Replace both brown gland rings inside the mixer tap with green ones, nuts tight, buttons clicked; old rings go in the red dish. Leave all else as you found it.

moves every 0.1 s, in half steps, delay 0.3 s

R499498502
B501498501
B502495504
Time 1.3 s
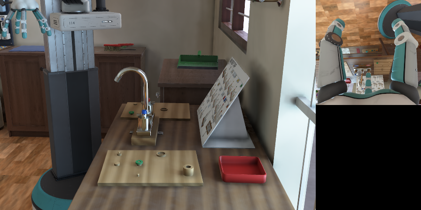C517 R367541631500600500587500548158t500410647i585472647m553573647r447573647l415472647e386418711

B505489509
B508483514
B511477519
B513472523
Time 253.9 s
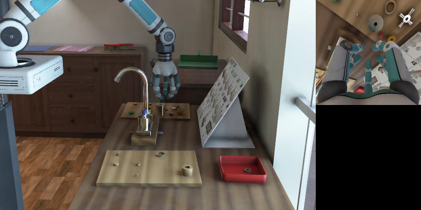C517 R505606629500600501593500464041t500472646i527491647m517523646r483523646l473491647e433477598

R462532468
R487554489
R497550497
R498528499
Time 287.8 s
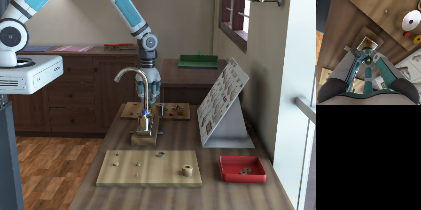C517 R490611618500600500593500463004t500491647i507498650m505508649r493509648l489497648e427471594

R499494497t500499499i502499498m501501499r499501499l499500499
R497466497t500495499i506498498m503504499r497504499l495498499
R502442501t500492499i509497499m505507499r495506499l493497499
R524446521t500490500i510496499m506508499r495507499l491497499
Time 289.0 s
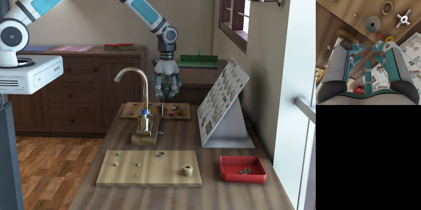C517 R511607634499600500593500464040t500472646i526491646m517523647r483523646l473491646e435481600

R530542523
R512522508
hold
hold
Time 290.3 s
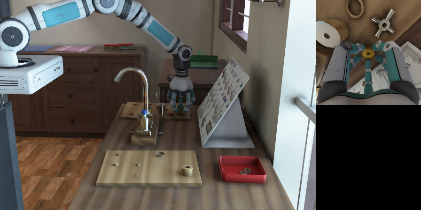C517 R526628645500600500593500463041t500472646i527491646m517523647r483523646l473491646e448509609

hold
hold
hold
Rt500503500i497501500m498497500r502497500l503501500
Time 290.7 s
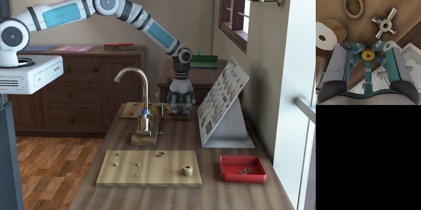C517 R526629645500600500593500463041t500472646i527491646m517523647r483523646l473491646e449510609

Rt500504500i496502500m497496500r503496500l504501500
Rt500504500m497496500
R498496499500498500500t500504500i496502500m497496500r503496500l504502500
Rt500504500i496501500m497496500r503496500l504502500
Rt500504500i495501500m497496500r502498500l504502500
Rt500499500i500500499r500500499l505501500
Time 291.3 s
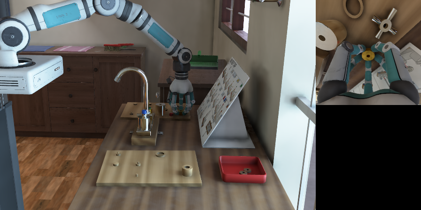C517 R526629645500600500593500463033t500475646i524492646m514520647r486519647l476492646e449510609

R497496497502498501500t500504497i493502496m496494496r505493496l506502497
R497484497502494501500t500510495i487504493m492489492r509487492l512504493
R495470496500486500500t500514493i481506490m489485489r512483489l517506489
R489458490500476500500r511485490
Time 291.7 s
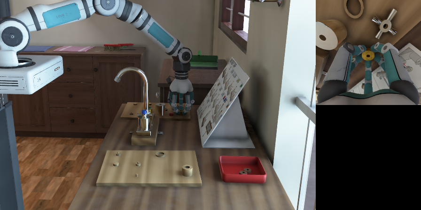C517 R526629646500600500593500464030t500476647i523493647m513518648r486519647l479493647e448510609

R482454485500468500500l516505491
R476456479500464500500i483507491l516504491
R471458475500462500500
R465460471500462500500
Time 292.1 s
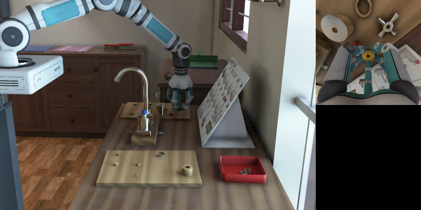C517 R524623644500600500597500477027t500478646i521493646m512516646r487517646l480494646e447505608

R464462471500462500500
R464466471500462500500
R462468470500462500500
R462468470500462500500
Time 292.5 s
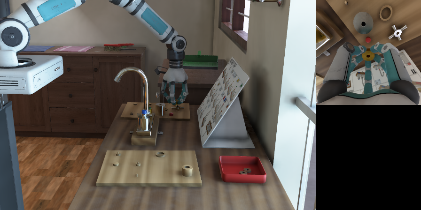C517 R518615639500600500600500505027t500478646i521493646m512516646r487517646l480494646e443494605

R460468467499462502500
R460472467499464502500
R460474467500464500500
R459474467498462499500
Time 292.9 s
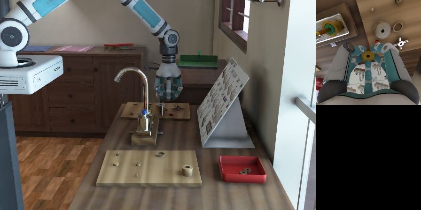C517 R510608633500600501594500533027t500478646i521493646m512516646r487517646l480494646e437483601

R459474467498462499500m489486490r512486491l517503491
R459478467500462500500
R459480465499462502500
R459484467499464502500
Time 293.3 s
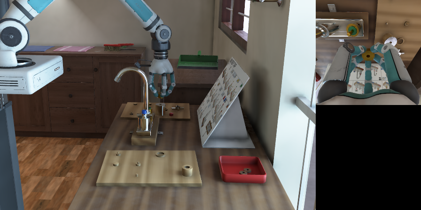C517 R502603626500600500582500558027t500478646i521493646m512516646r487517646l480494646e431475597

R462488470500466500500
R469498474500474500500
R477506480499482502500
R487506489
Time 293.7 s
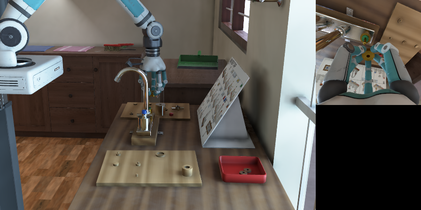C517 R493600620500600500563500578027t500478646i521493646m512516646r487517646l480493646e424468593

hold
R496498499
hold
hold
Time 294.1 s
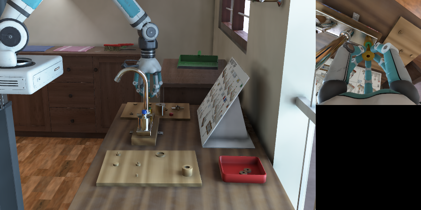C517 R490601616499600500554501584027t500478646i521493646m512516646r487517646l480493646e422466592

hold
R498502499501500498500
R498508499
R498512499
R499510497
R499504497
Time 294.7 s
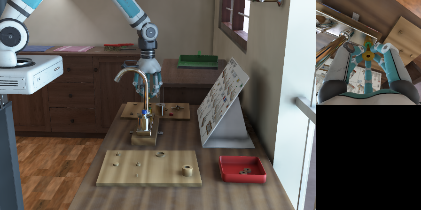C517 R489602617500600500554500584027t500478646i521493646m512516646r487517646l480493646e422466592

hold
hold
R498520499
R498542499
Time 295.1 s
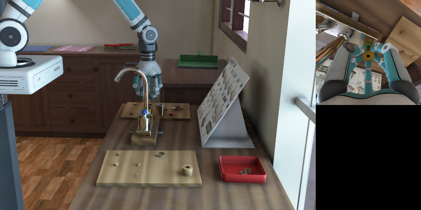C517 R490604617500600500554500584027t500478646i521493646m512516646r487517646l480493646e424467592

R498546499
R499534497
R497516497
hold
hold
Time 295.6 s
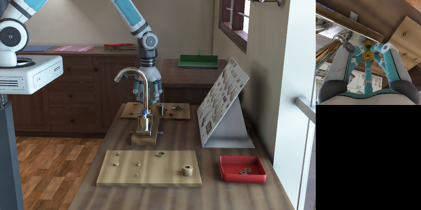C517 R490611617500600500554500584027t500478646i521493646m512516646r487517646l480493646e427470594

hold
R498498499500508500500
R499498497500544500500
R499498497500584500500i483508490r512487491l517502490
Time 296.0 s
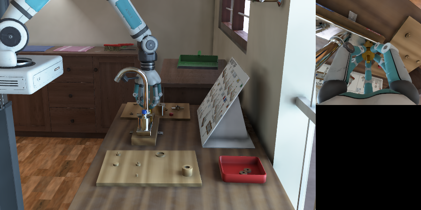C517 R490613617500600500554500584027t500478646i521493646m512516646r487517646l480493646e429472594

R499498497500606500500
R498498499500610500500
R498498499500608500500
R496498499500608500500
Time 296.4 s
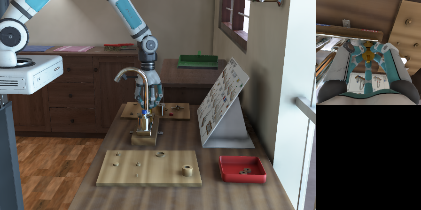C517 R490613617500600500583500555026t500478646i521493646m512516646r488517646l480493646e429472594

R498498499501608498500
R498498499501610498500
R498496499500610500500
R498498499500608500500
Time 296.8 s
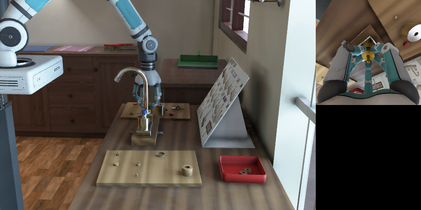C517 R490613616500600500598500478026t500478646i521493646m512516646r488517646l480493646e429472594

R498498499500608500500
R498496499501608498500
R498496499501610498500
R500496500502610501500
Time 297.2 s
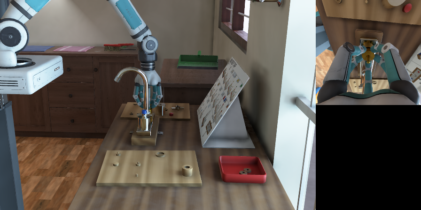C517 R489613616500600499552499415026t500478646i521493646m512516646r487517646l480493645e429472594

R500496500502608501500
R500496500500608500500
R500496500501610498500
R500496500501602498500
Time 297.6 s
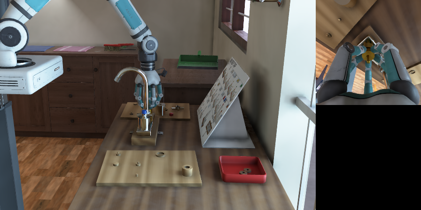C517 R489613616499600500475500403027t500478646i521493646m512516646r487517646l480493645e429472594

R501496498500564500500
R501496498500524500500
hold
hold
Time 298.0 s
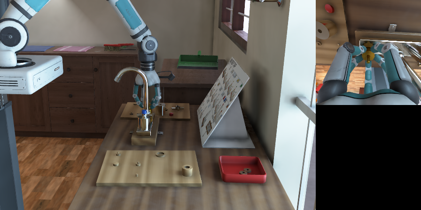C517 R489613616500600500416500446027t500478646i521493646m512516646r487517646l480493645e429472594

Rt500509496i487506493m491489493r509490494l513502494
Rt500503499i495502498m497496498r503496498l505501498
Rt500499500i501500500m501500500r500501500l499500500
hold
Rt500499500i501500500m500500499r500500499
R498498499500490500500m500500499r500500499l500499499
R498498499500454500500t500498499i502499499m501501499r499501499l499499499
R499498497501418498500t500498500i502499500l498499500
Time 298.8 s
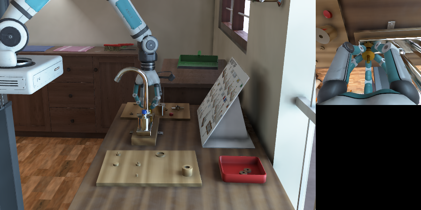C517 R489613616499600500413500450030t500477646i523493646m513518647r486519647l478494646e429472594

R499498497501400498500i501499500m501501500r500501500
R499498497500396500500m501500500l499500500
R496498499500394500500l501500500
R496498499500396500500
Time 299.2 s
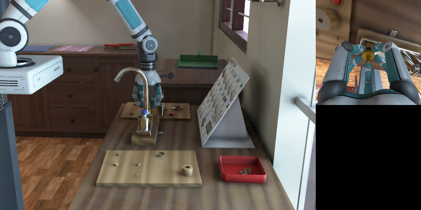C517 R490613616500600500441500420034t500475646i524492646m514520646r485520646l477492645e429472594

R498498499500396500500
R499498497500396500500i501500500m501502500r499501500l499500500
R499498497500396500500t500499500
R499498497500394500500l499500500
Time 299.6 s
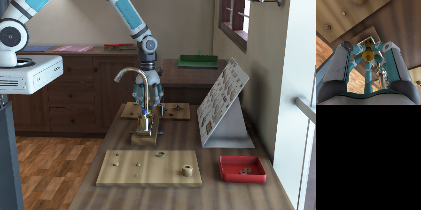C517 R490613617500600500514500401034t500474646i524492646m515520646r485521646l477492646e429472594

R498498499500394500500
R496498499500396500500l499500500
R496498499500396500500l499500500
R499498497500396500500l499500500
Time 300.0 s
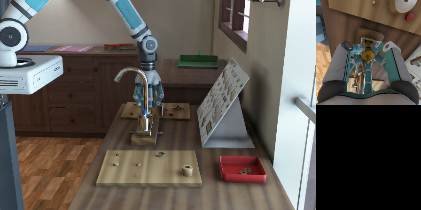C517 R490613616500600500579500439037t500474646i525492646m516521646r484522646l476492646e429472594

R499498497500396500500l499500500
R499498497500396500500l499500500
R498498499500394500500l500500501
R498496499500394500500
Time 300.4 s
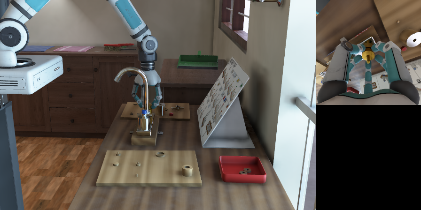C517 R490613616500600500599500512037t500474646i525492646m516521646r484522646l475492646e429472594

R496498499500406500500
R499498497500444500500
R499498497500480500500
hold
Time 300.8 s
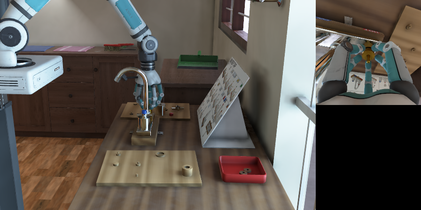C517 R490613617500600500563500578037t500474646i525492646m516521646r484522646l474492647e429472594

hold
Rt500501500i499500500m499499500r501499500l502500499
Rt500504500i496501500m498497500r503496500l505501500
hold
Rt500504500i496501500m497497500r503496500l504501500
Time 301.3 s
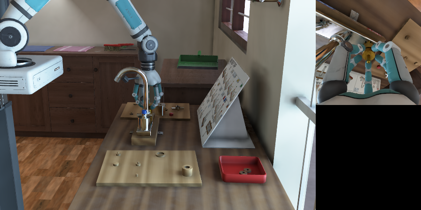C517 R490613616500600500550500587037t500474646i525492646m516521646r484522646l475492647e429472594

Rt500504500i500500501m497497500r503496500
R498498499500508500500t500499500m500501500r503496500l500500499
R498498499500544500500t500502499i495502498m497496498r503496498l506502498
R496500499500582500500t500507496i488504494m493491494r506491494l512504494
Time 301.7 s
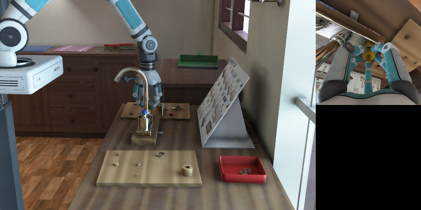C517 R490613616500600500550500587030t500477646i523493647m514519647r487518647l478493647e429472594

R496500499500602500500t500511495i485505492m491488493r507489492l515505493
R496498499500604500500t500512494i484505491m491487492r508487491l517505491
R496498499500604500500t500513494i483505491m490486491r509486491l518505490
R498498499501606498500i484505491
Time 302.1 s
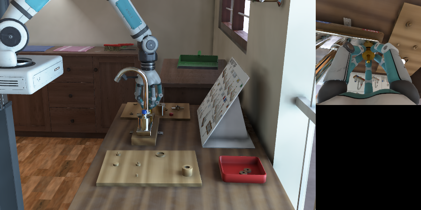C517 R490613616500600500580500560028t500477646i522493646m513518646r489517646l479493646e429472594

R498496499501606498500t500512494
R498496499500604500500r508485491
R498496499502604501500
R498496499501606498500
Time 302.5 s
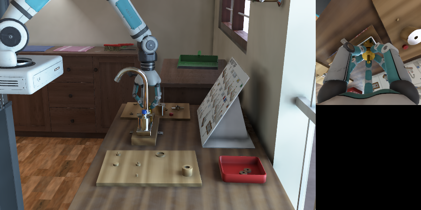C517 R489613616500600499599500487027t500478646i521493646m513518646r489517646l480493646e429472594

R500496500501606498500
R500496500500604500500
R500496500500604500500
R500496500501606498500
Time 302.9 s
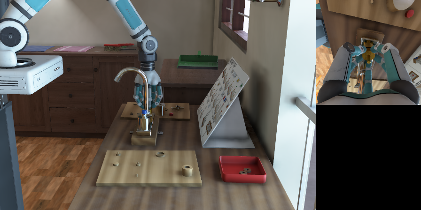C517 R489613616500600499562500421027t500478646i521494646m513518646r489517646l480493646e429472594

R500496500501606498500i484504492m491485491
R501496498501606498500
R501496498500604500500
R501496498500604500500
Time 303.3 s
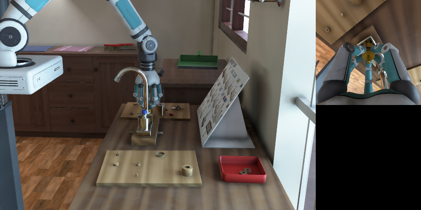C517 R489613616500600500489500401027t500478646i521494646m513518646r489517646l480493646e429472594

R501496498500596500500
R501496498501558498500
R501496498501520498500
hold
